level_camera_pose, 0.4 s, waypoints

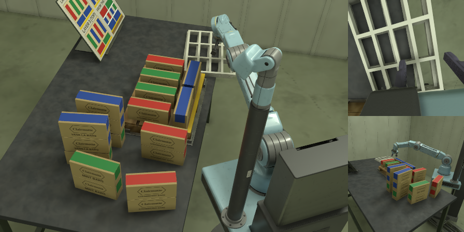R 257 1243 1755, 7 88 47, 99 -1 -12, 72. Base. Camera 2072, 2 71 70, 100 -3 0
R564811689507588547599499488072 B500500500

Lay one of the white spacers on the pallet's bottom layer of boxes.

R565813690506588547599499488072
